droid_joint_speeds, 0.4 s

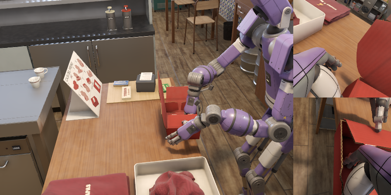R joints 52 20 -51 102 38 -92 2, 401 -27 859, -22 -30 -93, 56 74 -38, 96, tips 15 -7 124, 21 106 124, 5 105 125, -13 107 121. L joints 26 13 -9 106 18 -62 76, 533 117 895, 33 -73 -60, -75 -59 30, 96, tips 17 15 122, 21 -106 124, 4 -106 125, -13 -107 122. Torso joints 486. Base. Camera 733 1216 1764, -5 -86 -52, -99 10 -6

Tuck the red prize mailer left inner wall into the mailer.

[0.00, 0.00, 0.00, 0.00, 0.00, 0.00, 0.00, 0.00, 0.000, -0.004, -0.002, 0.000, 0.000, 0.000, -0.004, 0.005, -0.002, 0.000, 0.000, 0.000, -0.19, 0.26, 0.00, 0.17, 0.53, 0.07, -0.21, 0.00, -0.007, 0.000, -0.002, 0.000, 0.000, 0.000, 0.000, 0.000, 0.000, 0.000, 0.000, 0.000, 0.001, 0.000, 0.000, 0.000]
